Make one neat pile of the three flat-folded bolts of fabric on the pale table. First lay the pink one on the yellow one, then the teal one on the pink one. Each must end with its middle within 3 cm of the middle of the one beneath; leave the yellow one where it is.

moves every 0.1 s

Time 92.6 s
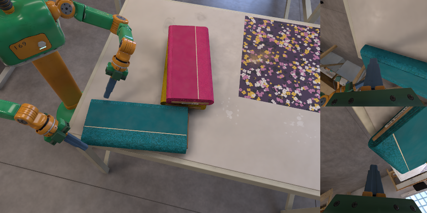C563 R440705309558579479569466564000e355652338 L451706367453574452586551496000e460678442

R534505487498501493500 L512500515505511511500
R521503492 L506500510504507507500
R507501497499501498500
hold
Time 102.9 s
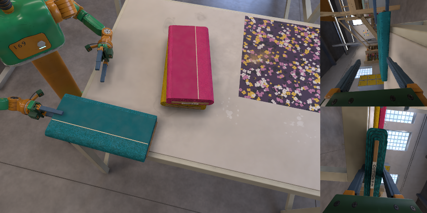C563 R406717348597500475500400500043e313683349 L442703391499500400500600500080e401688478

R491498505500500500490 L499500501
R483498510500500500490
R478498514500500500490
R477499514
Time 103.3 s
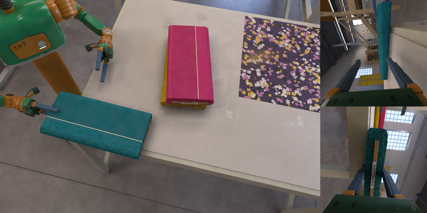C563 R401717351597501475501400500043e309682350 L442703391499500400500600500080e401688478

R478499513
R480499512
R488499508
hold
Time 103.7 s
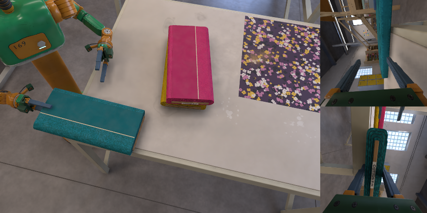C563 R393717355597501475501400500043e304680352 L441703391499500400500600500080e401688478

R499499502
hold
R499499501500499499529
hold
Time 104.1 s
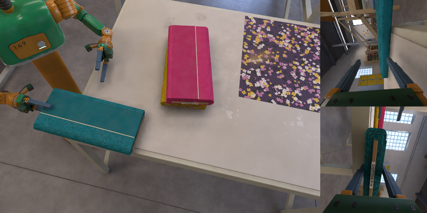C563 R393717355597500475500400501060e304680352 L441703391499500400500600500080e401688478

hold
hold
R502500499
R513501495
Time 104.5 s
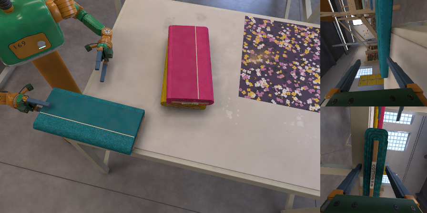C563 R394716355597500476500400500072e305680352 L441702392499500400500600500080e401688478

R524501492500501500500
R530501490e520509493
R529500490
R518500493
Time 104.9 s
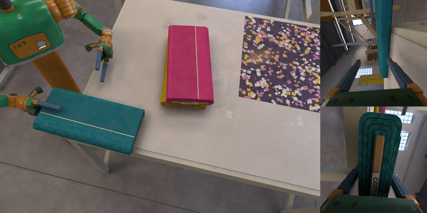C563 R406716351597499475499400501072e312684350 L441703392499500400500600500080e401687478

hold
R500501500
R499501501500500500460
R500500500500500500460
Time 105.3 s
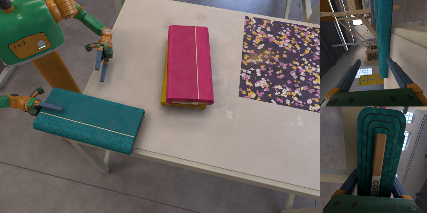C563 R406717351597499475500400500064e313684350 L441703392499500400500600500080e401688478

R500500500500500501460
R500500500500500500460
R500498500500501500490
R500493500500501498490
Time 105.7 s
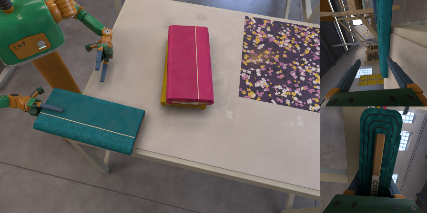C563 R406717351597500475501400501043e313684350 L441703391499500400500600500080e401688478

R500487500500500497490
R501479502499499495490
R502475505498497493500
R505475508497494491500
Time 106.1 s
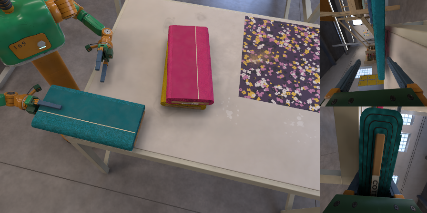C563 R407710352598498479498400500044e310681349 L441703391499500400500600500080e401688478

R508481510498492494500
R508485511499491497500
R508484511499492495500
R506485509499494495500
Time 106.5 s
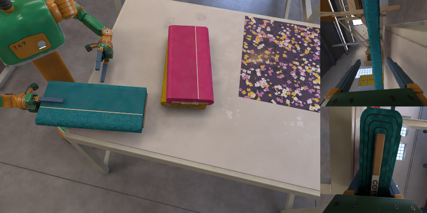C563 R410705356600500493500400500044e310677346 L442703391499500400500600500080e401687478

R504487507500496496500
R503489506500496495500
R503492504
R501495502500500495500
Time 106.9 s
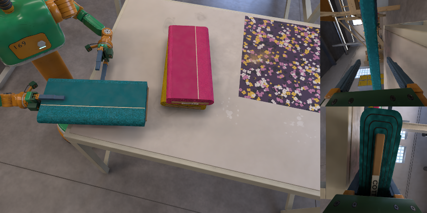C563 R412703358600501498501400500044e311676345 L442703391499500400500600500080e401687478

hold
hold
hold
L498498483
